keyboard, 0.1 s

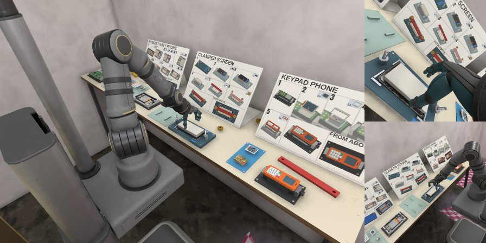R -11 613 826, -1 100 1, 72 0 69, 69, tips 12 -1 104, 20 80 106, 6 80 105. Base. Camera 680, -5 59 81, 100 9 0

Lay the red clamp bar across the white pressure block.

> d12 r4 s9
